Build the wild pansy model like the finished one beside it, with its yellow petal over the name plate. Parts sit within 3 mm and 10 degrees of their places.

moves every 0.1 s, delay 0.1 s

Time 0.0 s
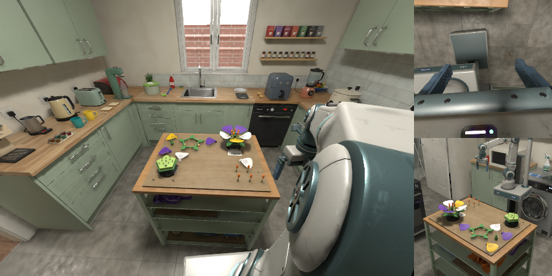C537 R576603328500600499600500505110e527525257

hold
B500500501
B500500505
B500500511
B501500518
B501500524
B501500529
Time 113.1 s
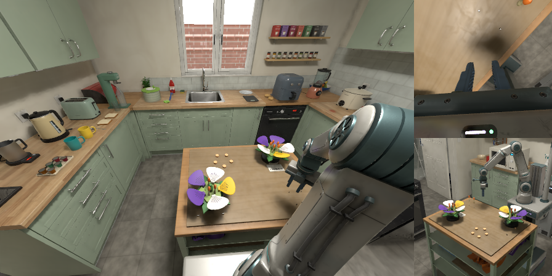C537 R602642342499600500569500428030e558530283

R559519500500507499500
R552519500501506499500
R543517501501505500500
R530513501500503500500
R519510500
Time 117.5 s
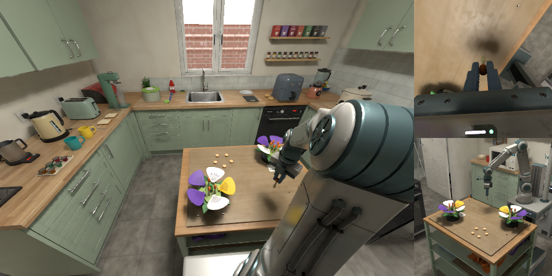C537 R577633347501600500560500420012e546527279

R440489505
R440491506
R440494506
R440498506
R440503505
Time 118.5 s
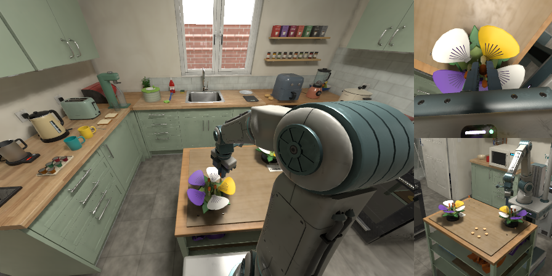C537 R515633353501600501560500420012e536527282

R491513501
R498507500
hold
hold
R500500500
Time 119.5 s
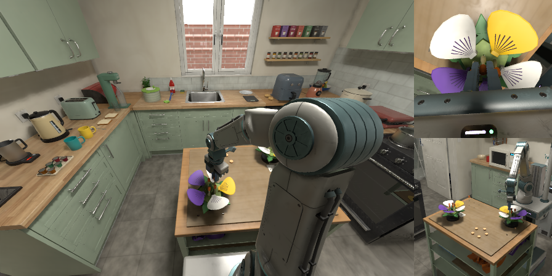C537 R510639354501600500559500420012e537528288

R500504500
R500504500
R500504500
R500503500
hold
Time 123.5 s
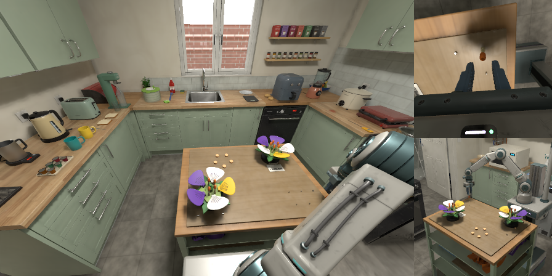C537 R649654342500600500501500400030e589549295

hold
hold
R500505500
R499511500500500500497
R499518500
R500520501500500500497
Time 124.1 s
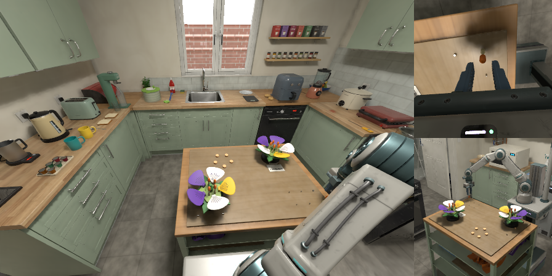C537 R649656342500600500501500400027e591550295

R500517500
R500512500500500500497
R500506500
hold
hold
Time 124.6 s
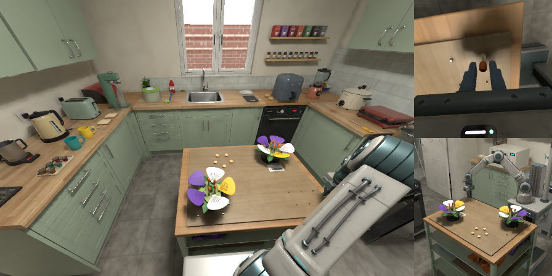C537 R649664342500600500501500400021e593554297

R500499500500500500497
hold
R500500500500500500497
hold
R499500499500500500497
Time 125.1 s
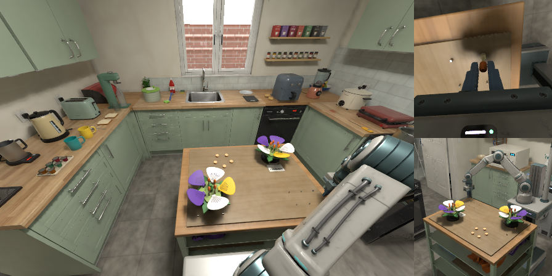C537 R649664342500600500501500400015e593553297

hold
R500500500500500500497
hold
hold
hold
R500493500
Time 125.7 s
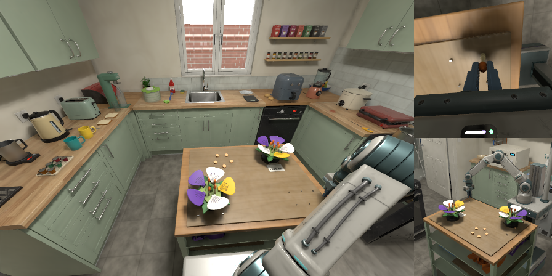C537 R649664342500600500501500400012e593553297

R500485500
R498474500
R496465500
R491454500
R484446500
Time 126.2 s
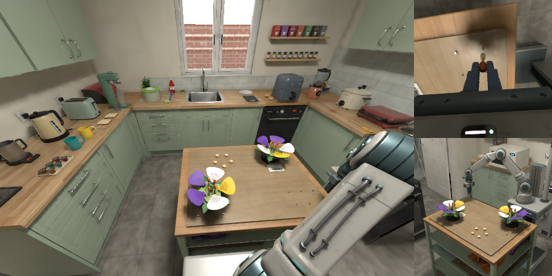C537 R648651342500600500501500400012e589549295

R475443501e470475484
R467445501e467475483
R460450501e463476483
R454454502
R448460502
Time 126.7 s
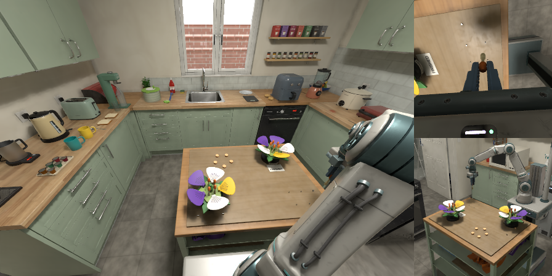C537 R631623343500600500501500400012e572536287

R445465502
R443470502
R441474502
R438479502
R437482503
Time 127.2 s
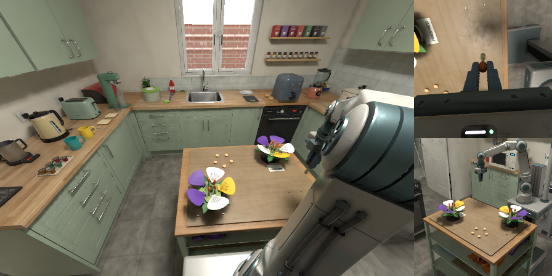C537 R601605344500600500501500400012e550527277

R437486503
R436490502
R435493502
R435496503
R436500503
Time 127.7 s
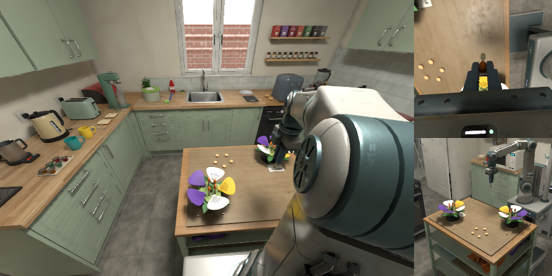C537 R566599346501600500501500400012e534525267

R435503503
R435507502e488501493
R436511502
R438517503
R439521503
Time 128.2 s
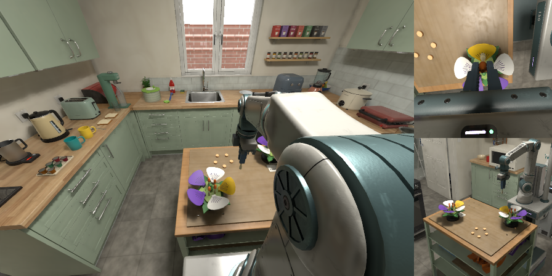C537 R531603348501600500501500400012e527525262

R442528503
R446534503
R454542503
R462547502
R475547502
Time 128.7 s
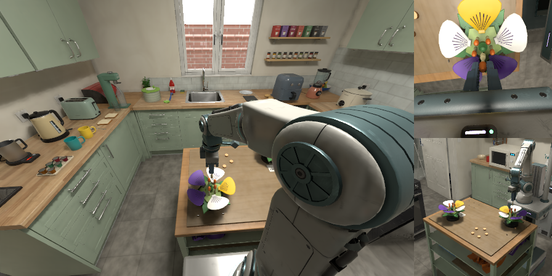C537 R503621349501600500501500400012e532525273

R486542501
R494531501
R498520500
R500509500
R501503500
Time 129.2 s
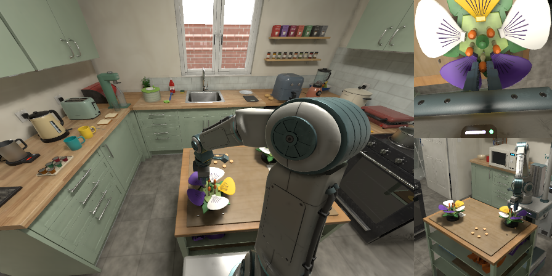C537 R497638349501600500501500400012e536529289

hold
hold
R502501500500500500497
R503504499
R502505499
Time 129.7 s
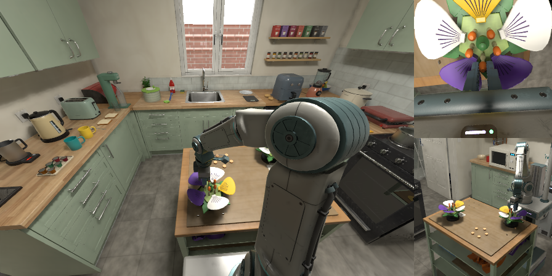C537 R498639350501600500501500400012e536529290

R500504500
R500503500
R500503500
R500504500
R500505500
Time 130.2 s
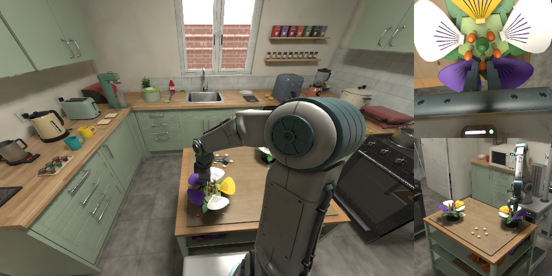C537 R498641350501600500501500400012e537529291

hold
R501505499
hold
hold
R500501500499500500500
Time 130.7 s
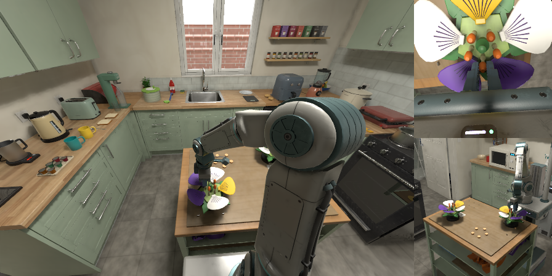C537 R498641350501600500501500400012e537529291

R500497500
R500496500
hold
R500501499
R500503500
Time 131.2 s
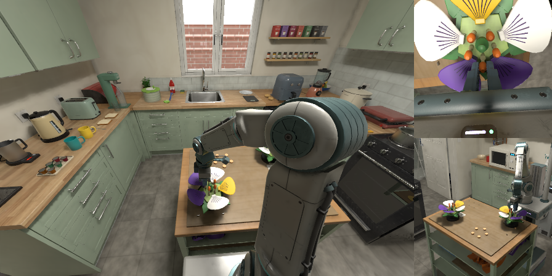C537 R498640349500600500501500400012e537529290

R500504500
R500504500e504502505
R500504500
R501503500
hold
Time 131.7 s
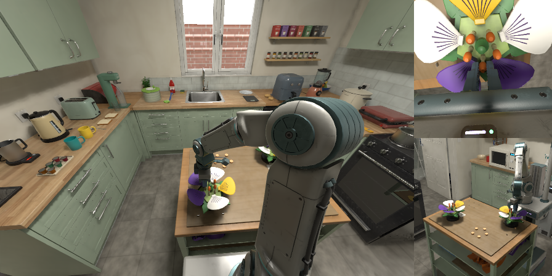C537 R498642349500600499501499400012e538529292

hold
R500500500
hold
R500501500500500500497
R500504500500500500505
R500507500
R500506500
R500503500500500500510
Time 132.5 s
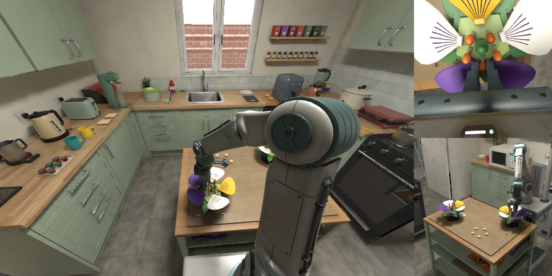C537 R498644349501600499501499400012e538530294

R500502500500500500508
hold
hold
R500498500
R500491500
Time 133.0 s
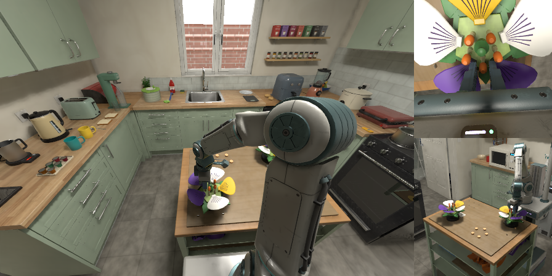C537 R498645349501600499501499400020e538530294

R500481500
R500466500
R499454500
R498451500
R498455500500500500540
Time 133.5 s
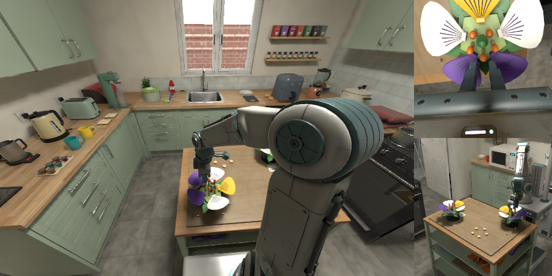C537 R498631349501600500501500400020e535527284

R499467501500500500540
R499479501500500500540
R500490501500500500520
hold
R500500500
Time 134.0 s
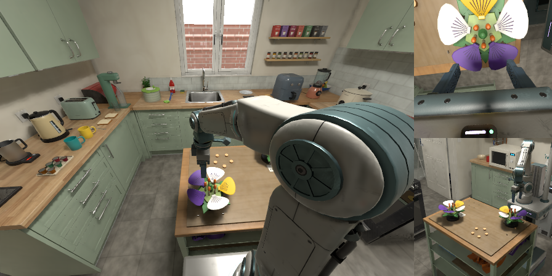C537 R497615350500600500501500400080e532526275

R500500500
hold
hold
hold
hold
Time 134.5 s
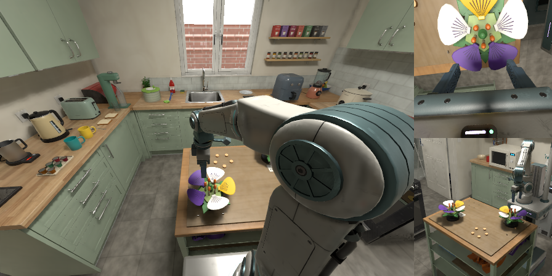C537 R497615350500600500501500400080e532526275

hold
hold
hold
hold
hold
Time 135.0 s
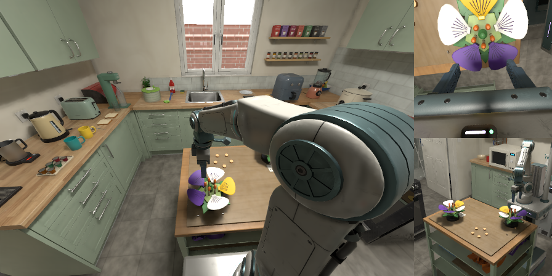C537 R497615350500600500501500400080e532526275

done
